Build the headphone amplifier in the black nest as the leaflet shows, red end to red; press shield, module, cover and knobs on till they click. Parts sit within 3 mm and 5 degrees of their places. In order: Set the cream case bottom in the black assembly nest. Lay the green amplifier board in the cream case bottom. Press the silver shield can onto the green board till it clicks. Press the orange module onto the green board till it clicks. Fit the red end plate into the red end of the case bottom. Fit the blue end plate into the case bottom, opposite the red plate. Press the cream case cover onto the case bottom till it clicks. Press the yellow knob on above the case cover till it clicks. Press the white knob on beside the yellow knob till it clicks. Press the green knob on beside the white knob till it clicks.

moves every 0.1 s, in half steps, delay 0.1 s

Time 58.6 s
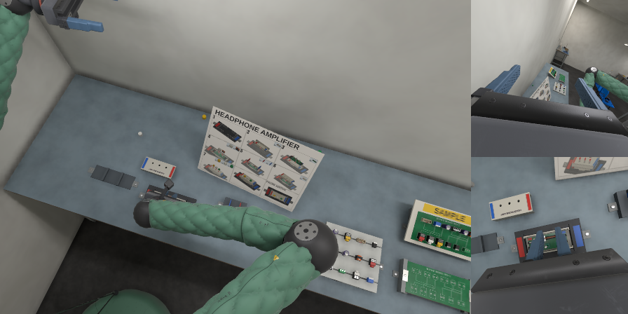C567 R453786335517585551595500469023e545674271 L431641405599507488489486402110e311723347

R496534499e499548496
R497520497e497526501
Re497510503
hold
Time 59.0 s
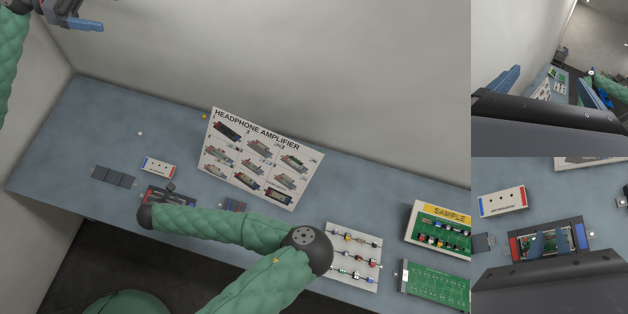C567 R453793335517585551595500469023e546683269 L431642406599507488489486402110e311723347

R499498497
hold
R498498499
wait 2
R496498499
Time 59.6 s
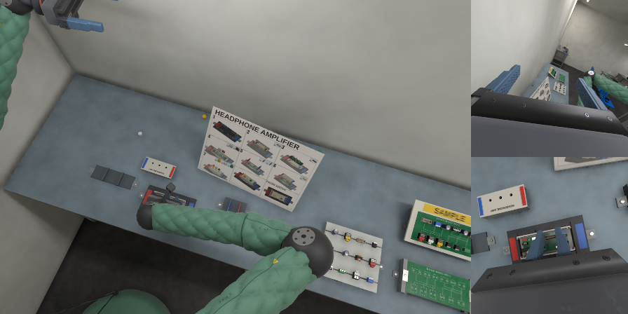C567 R453793335517585550595500469023e546684269 L431642406599507488489486402110e311723347

R494498500
hold
hold
hold
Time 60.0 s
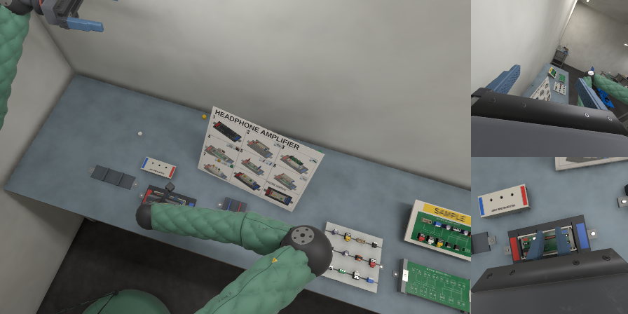C567 R452793335517585551595500469023e545684270 L431642406599507488489486402110e311723347

R499498497
R499504497
R496508499
R496510499
R498508499
R498508499
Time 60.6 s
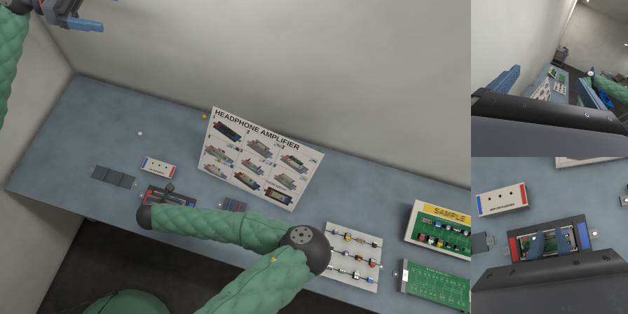C567 R452795335517585550595500469023e545685270 L431642406599507488489486402110e311723347

R496510499
R498512499
R498516499499500502500
hold
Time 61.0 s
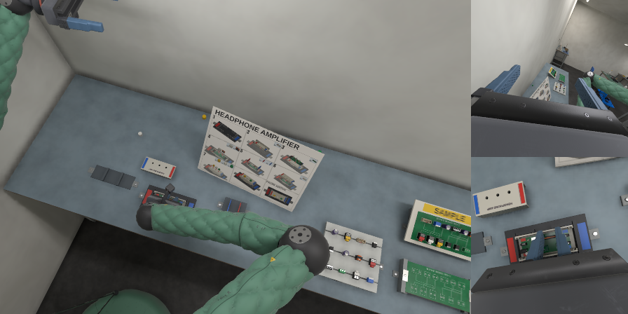C567 R452797335517584551595499469023e544686270 L431641405599507488489486402110e311723347

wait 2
R496504499
R496502499
R496500499500500500500
R497496497500500500510
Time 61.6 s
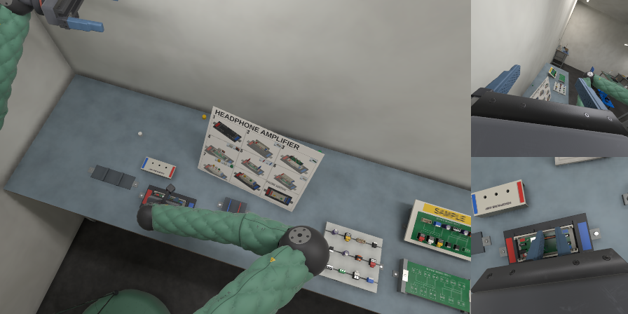C567 R452797335517585551595499469023e545687270 L431642406599507488489486402110e311723347

hold
hold
hold
R498494499
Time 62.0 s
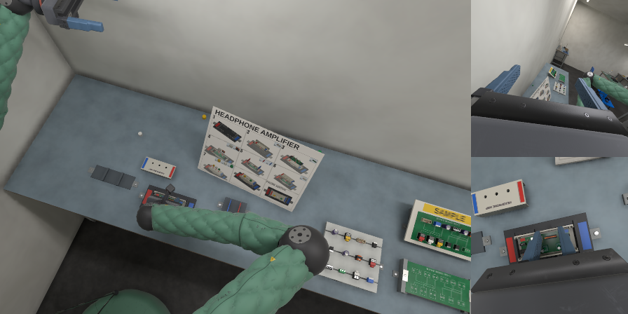C567 R452797335517585551595500469033e545687270 L431642406599507488489486402110e311723347

R498484499
R501468498
R503442497
R512426496503500499500
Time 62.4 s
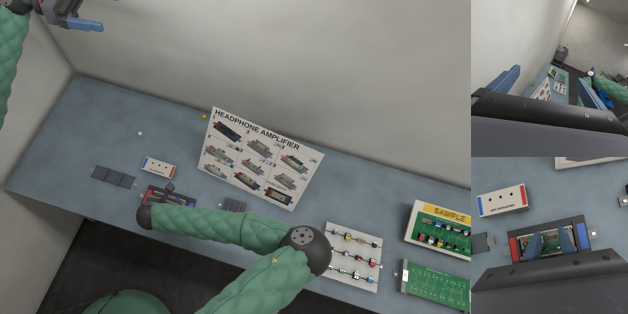C567 R453793335517585551595500469033e545685270 L431642406599507488489486402110e311723347

R546440491505500498500e534458457
R582464482508500496500e548468428
R604484481511500498500e557488403
R607494480511500498497e557522384
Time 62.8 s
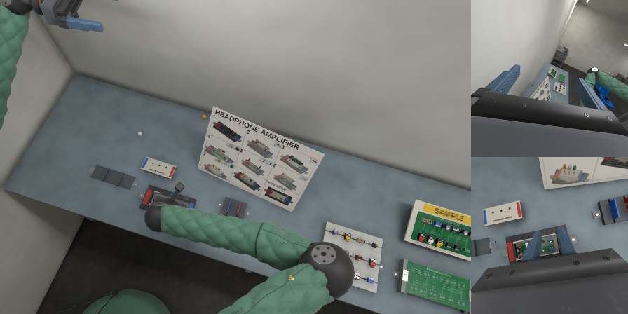C567 R465782333518582554595499469033e553676259 L431642406599507488489486402110e311723347

R609498479512500496500e553528379
R607496480512500496500e541506394
R608496481512500496500
R602496481512500496500e527506399
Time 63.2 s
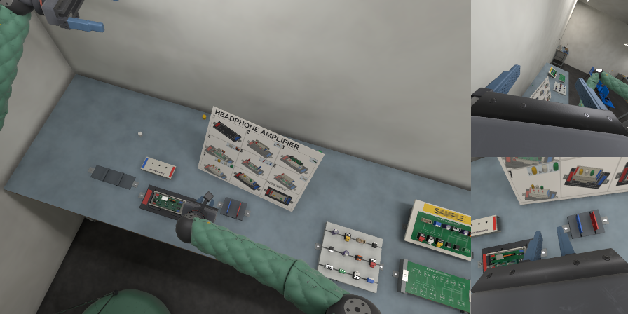C567 R489782329520577561595500469030e565679232 L431642405599507488489486402110e311723347

R600500480512500496500e521510404
R596506480510500495500
R577526485508500496500
R548544489507500498500
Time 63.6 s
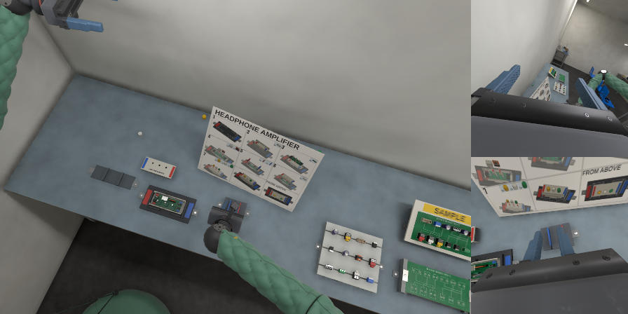C567 R510783325522571567595499469030e570679209 L431642405599507488489486402110e311724347

R523546495
R507534498
R498516499
R497504497
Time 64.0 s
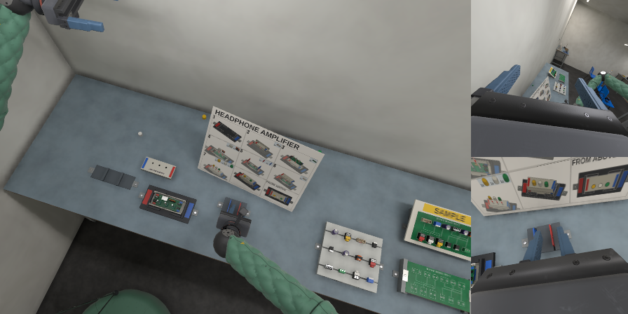C567 R515793324522569568595500469030e571683207 L431642406599507488489486402110e311724347

hold
hold
hold
hold
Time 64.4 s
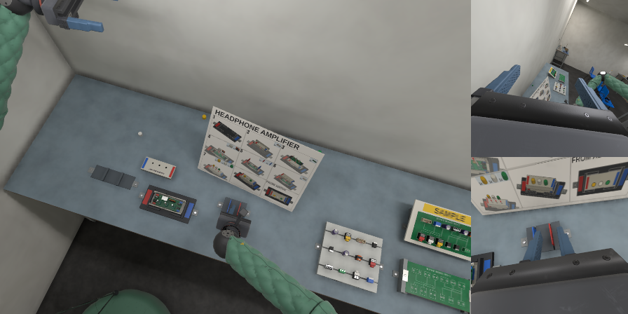C567 R515793324522569568595500469030e571683207 L431641405599507488489486402110e311724347

R499506508
R502516513
R502520513
R501520509498500499500
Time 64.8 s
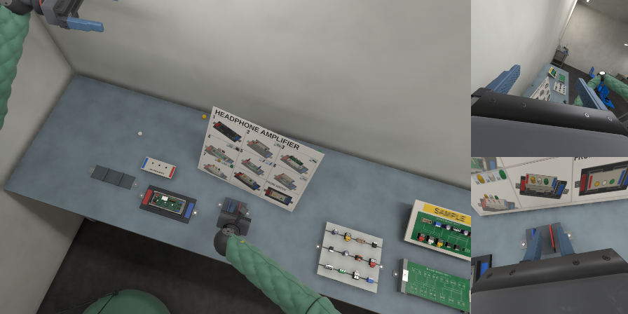C567 R516796326522569568595500469030e570684209 L431642406599507488489486402110e311724347

R499514504
R500508500
hold
R499498497
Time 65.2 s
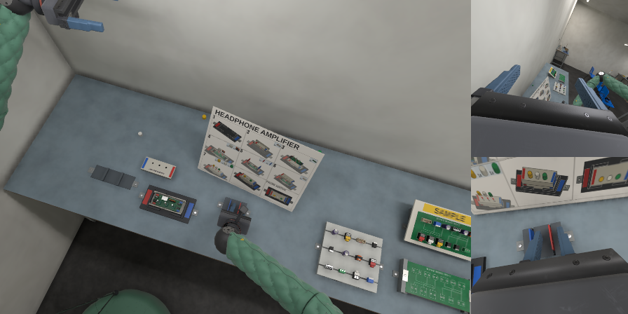C567 R516799327522570568595499469030e570686211 L431642406599507488489486402110e311724347

R499496497500500500470
hold
hold
R496498499
hold
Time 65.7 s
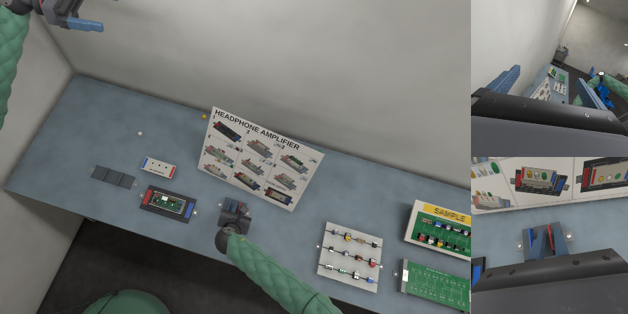C567 R516799327522570568595500469007e570686211 L431642406599507488489486402110e311724347

hold
R498494499
R498482499
R498464499e501484504
R496436499e505470491
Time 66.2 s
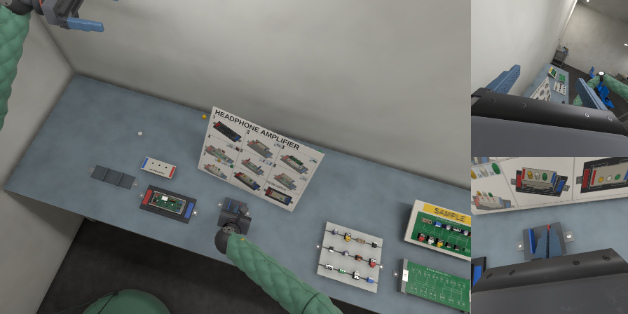C567 R516798327522570568595500469002e570685211 L431642406599507488489486402110e311724347

R492416499e505468485
R468416501e501476503
R440426507498500499500e497480533
R415454513496500501500e488494572
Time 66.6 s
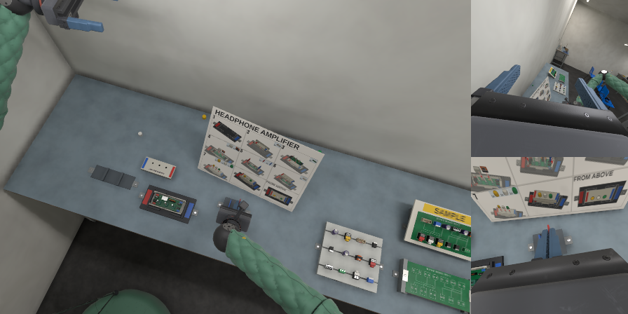C567 R514783327522570568595500469002e571679207 L431641405599507488489486402110e311724347

R399484516e481506597
R391498515497500501500e474512612
R389498514495500502500
R388498512
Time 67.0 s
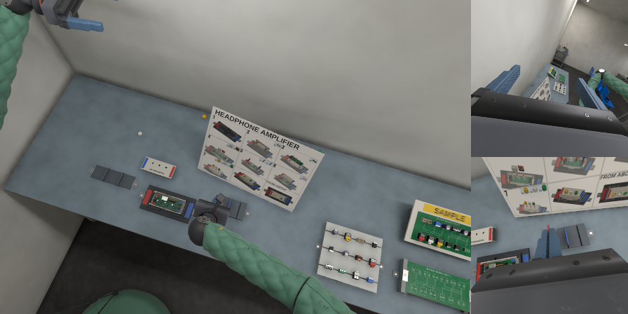C567 R494777331522572566595500469002e568679223 L431642406599507488489486402110e311723347

R388496512496500501500
R388496512496500501500
R389496514495500502500e447518611
R391498515e441516609
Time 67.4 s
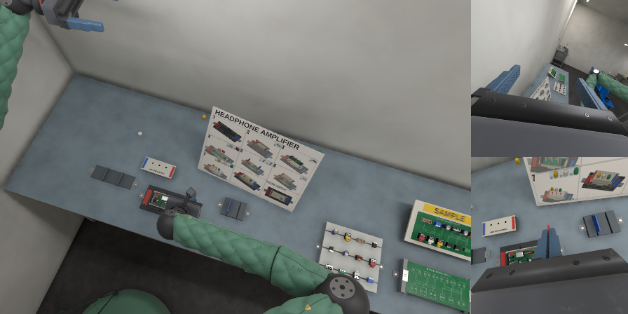C567 R470777334521574563595499469002e559683246 L431642406599507488489486402110e311724347

R390498512496500501500
R387498514496498501500
R392500513495498502500
R414518508
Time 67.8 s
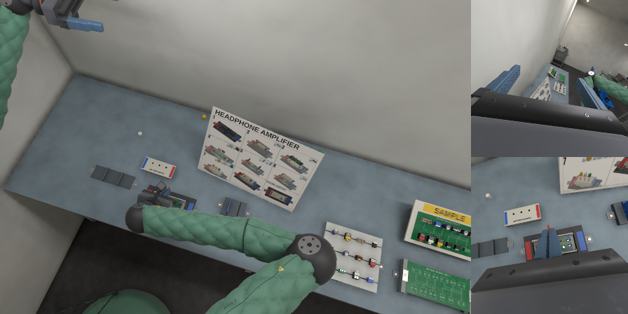C567 R447777337520577561595500469002e546687268 L431642406599507488489486402110e311723347

R439536506
R468548501500500500500e466534531
R488550498
R499540497
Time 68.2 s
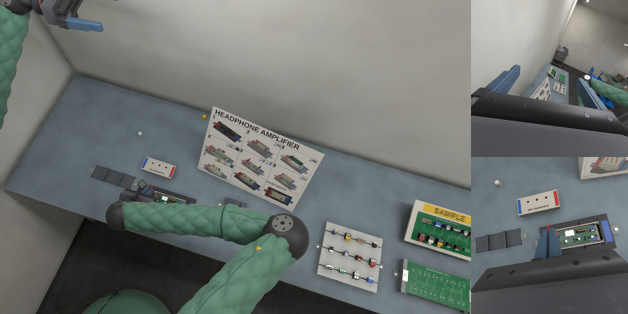C567 R433785339520578560595500469002e535694279 L431642406599507488489486402110e311723347

R501532498
R501518498
R499506497
hold
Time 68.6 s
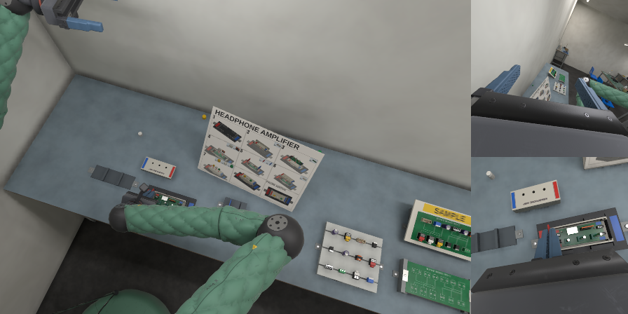C567 R433792339519578560595500469002e534699280 L431642406599507488489486402110e311723347

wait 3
R501498498
hold
R501498496
hold
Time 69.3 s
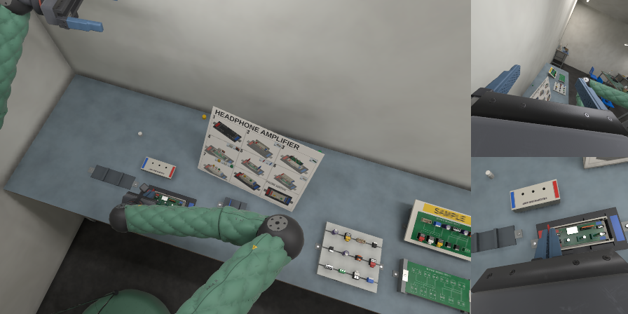C567 R433793339519578560595500469002e534699280 L431642406599507488489486402110e311723347

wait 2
R498500499
R498502499
R501504498
R501506498
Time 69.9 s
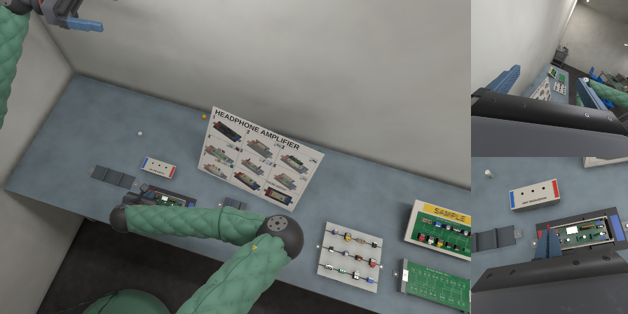C567 R433793339519578560595500469002e534699279 L431642406599507488489486402110e311723347

R500504500
R499502502
R500502500
R500504500
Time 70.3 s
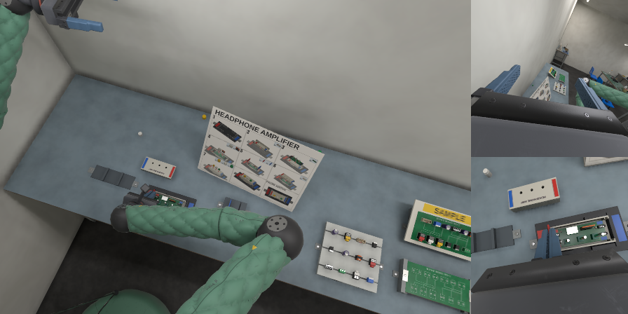C567 R433794339519578560595500469002e534700279 L431642406599507488489486402110e311723347

R499506497503500499500
R499506497510500497500
R499506496514500496500
R498504495515500495500
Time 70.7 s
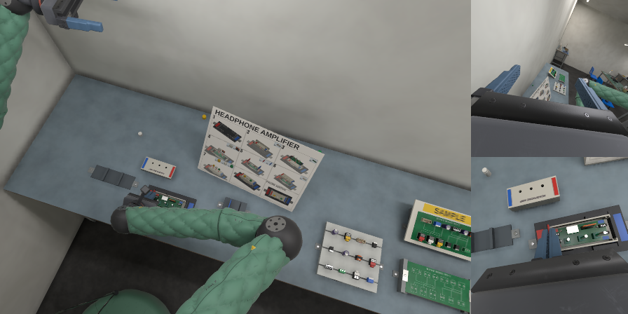C567 R433796339520576562595500469002e533702279 L431642406599507488489486402110e311723347

R498502495514500496500
R497504497
R499504497503500499500
hold
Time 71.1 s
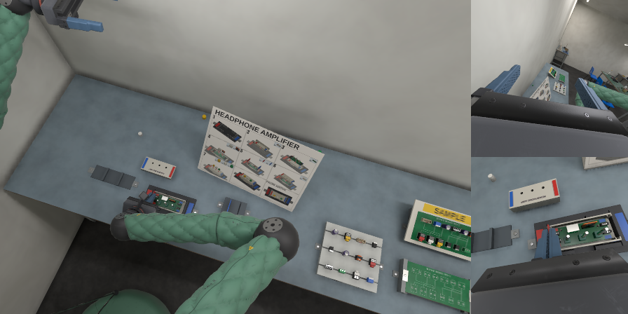C567 R433797338522570568595500469002e532705279 L431642406599507488489486402110e311723347

hold
R499498497
hold
hold
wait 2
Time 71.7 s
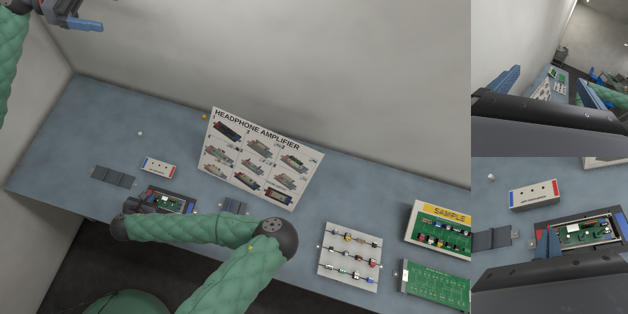C567 R433797338522570568595500469002e532705279 L431642406599507488489486402110e311723347

R499496497
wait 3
R500498500500500500510
hold
R499498497
hold
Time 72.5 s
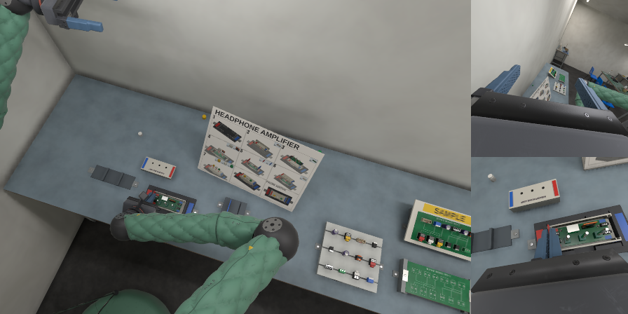C567 R433797338522570568595500469012e532705279 L431642406599507488489486402110e311723347

R499494497
R501482498
R501466498
R503442499
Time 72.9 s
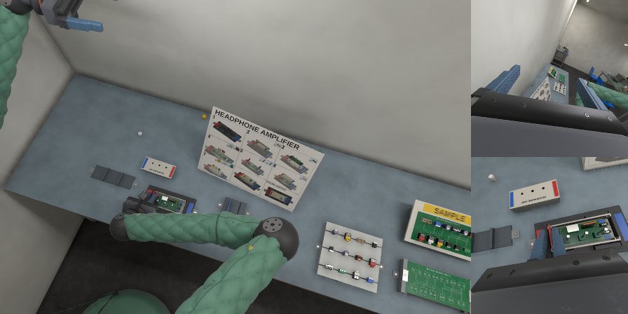C567 R433796338522570568595500469012e533705279 L431642406599507488489486402110e311723347

R514428496500500500503
R549440492
R584462485500500500504e565452436
R604482481e568458420
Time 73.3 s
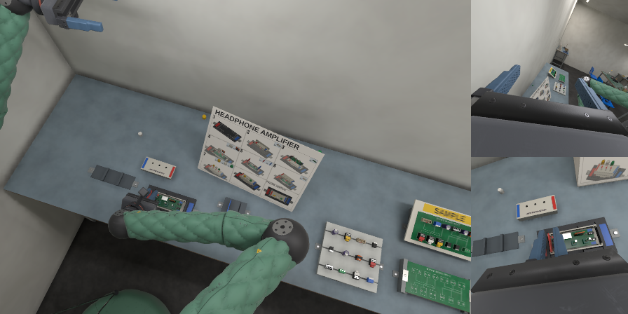C567 R438784338522570568595500469015e539697275 L431642406599507488489486402110e311723347

R608492483500500500503e567466411
R610498483e562470407
R606498482e556472407
R604498481e549474407
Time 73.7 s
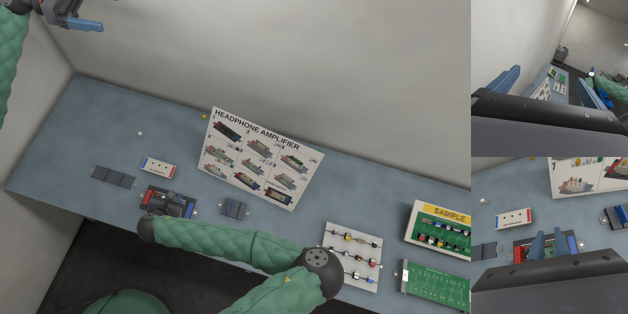C567 R461782334522570568595500470020e554688255 L431642405599507488489486402110e311723347

R606498482501502498505e546478406
R603496483e538478409
R605498484500500500500e534476408
R603502483e528478414
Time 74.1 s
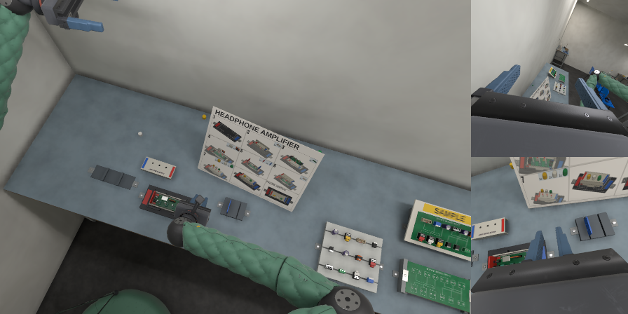C567 R484782331522570568595500469025e564683234 L431642406599507488489486402110e311723347

R590514485500500500504e519498428
R570530488e510522446
R543546492e502534475
R518544496e496528505
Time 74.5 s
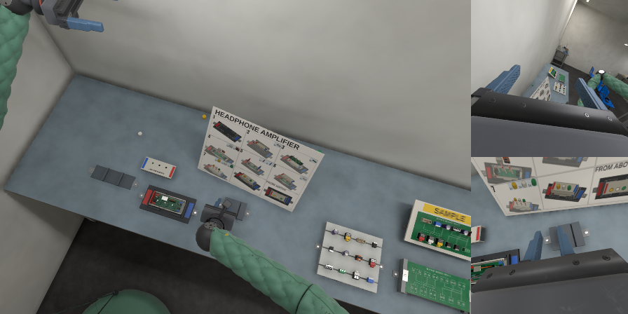C567 R503786328522570568595500469029e569682215 L431641405599507488489486402110e311723347

R504530499
R499516497
hold
hold
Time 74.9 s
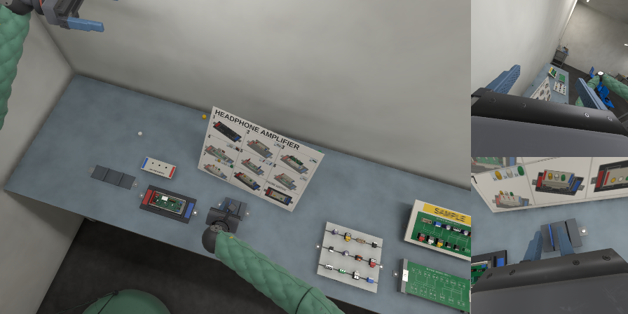C567 R506793328522570568595500469029e569686215 L431642406599507488489486402110e311723347

R496496499
hold
hold
hold
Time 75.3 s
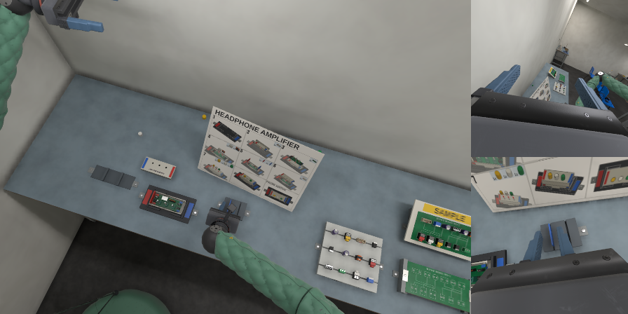C567 R506793327522570568595500469029e569686215 L431642405599507488489486402110e311723347

hold
R496496499
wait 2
R501506504
R502516511
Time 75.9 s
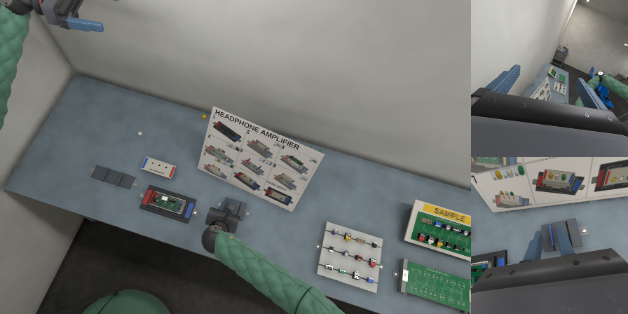C567 R506793328522570568595500469029e569686215 L431642406599507488489486402110e311723347

R500520513
R499518508
R499512502503500499500
R498506499
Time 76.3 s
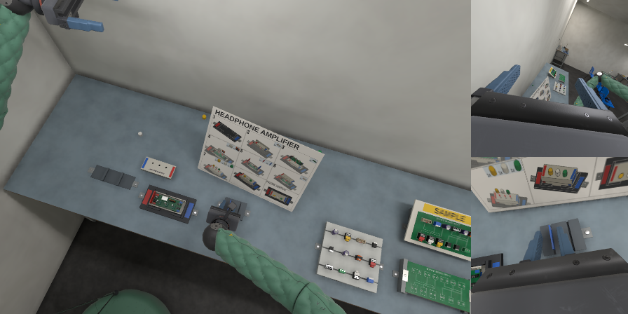C567 R507798330522570568595500469029e568688218 L431642406599507488489486402110e311723347

R499502497500500500500
hold
hold
R496498499500500500471
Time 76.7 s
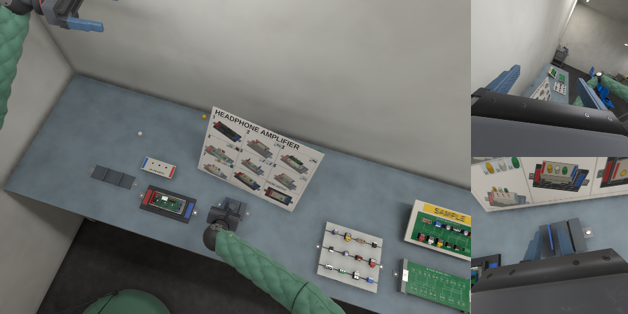C567 R507799330522569568595500469029e568689218 L431642405599507488489486402110e311723347

hold
hold
R499496497
hold
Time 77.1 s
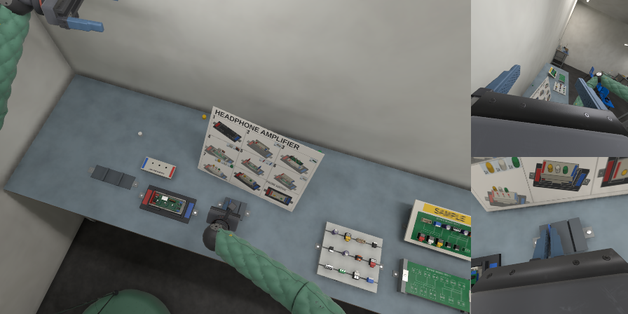C567 R507799330522570568595500469002e568689219 L431642406599507488489486402110e311723347

hold
R498494499
R498480499
R496460499
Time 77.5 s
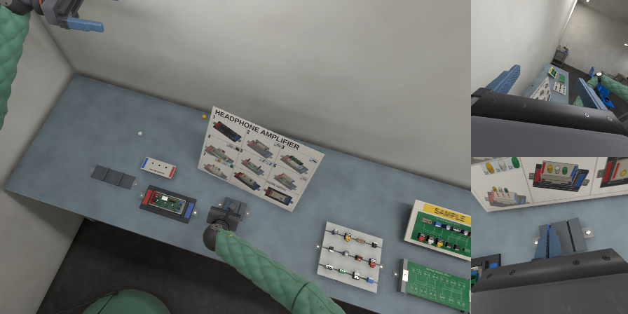C567 R507799330522570568595500469002e568689218 L431642406599507488489486402110e311723347

R494432498
R488414498e507460492
R458420498497500501500
R422440498493500502500
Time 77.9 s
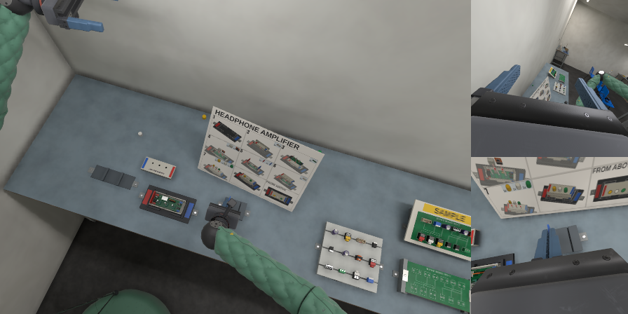C567 R505784330522570568595500469002e569683214 L431641405599507488489486402110e311723347

R396468500491500501500
R386488500491500501500
R384498498493500502500e464516610
R383500495492500504500
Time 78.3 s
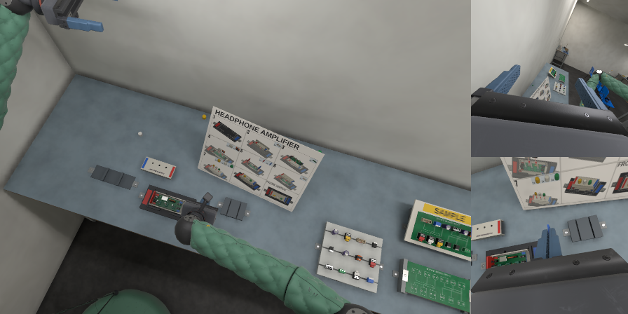C567 R483779330521574564595500469002e566683228 L431642406599507488489486402110e311723347

R398510496492500504500
R410522496493500502500
R446538496
R477548498
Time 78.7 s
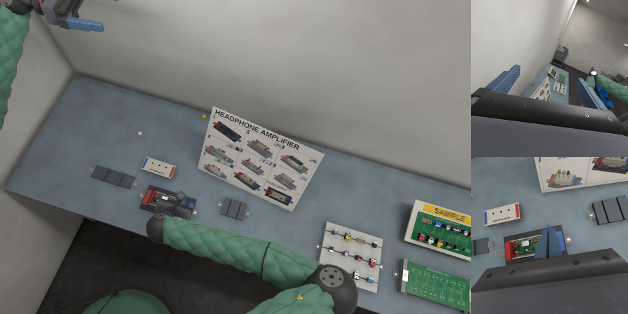C567 R463782330519577560595500469002e558688248 L431642406599507488489486402110e311723347

R496546499e488524517
R499534497
R499520497
hold
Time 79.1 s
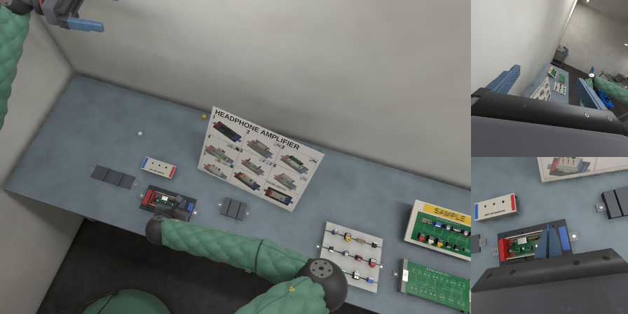C567 R462792330520577560595500469002e555693252 L431642406599507488489486402110e311723347

R496498499
hold
hold
hold
R501500498
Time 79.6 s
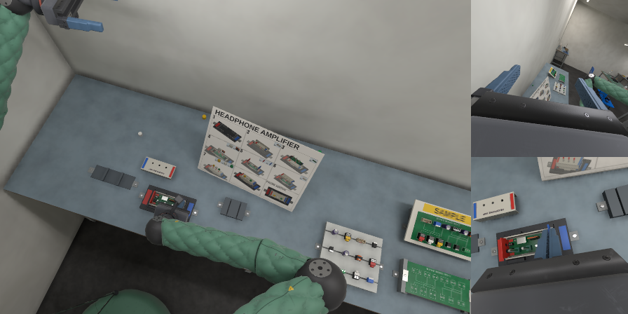C567 R462792330519577560595500469002e555694252 L431642406599507488489486402110e311723347

R501504498499498502500
R499506497
R499504497
R498504499
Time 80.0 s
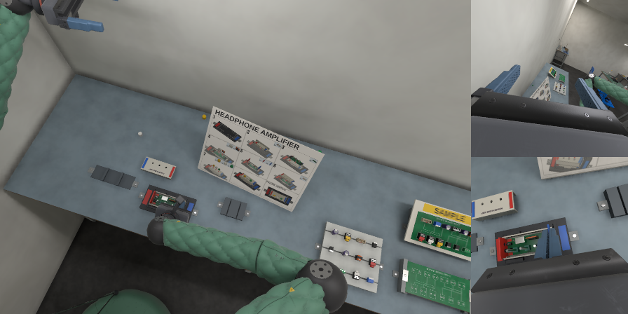C567 R462794329518578560595501470002e555694252 L431642406599507488489486402110e311723347

R499502502
R499502502
R498504499
R498506499503500499500
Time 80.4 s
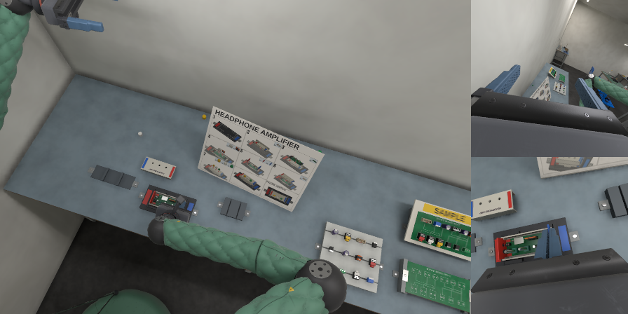C567 R462795330518578560595501470002e555695252 L431642406599507488489486402110e311723347

R497506497510500497500
R497506497514500496500
R497504497515500495500
R498502495512500496500
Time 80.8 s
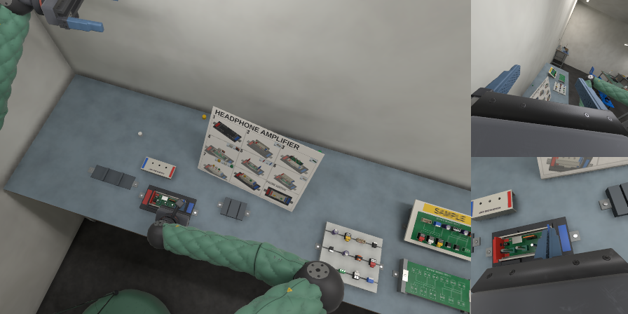C567 R462797329520573565595501470002e554698251 L431642406599507488489486402110e311723347

R497504497508500496500
R496504499
hold
R496500499499500502500
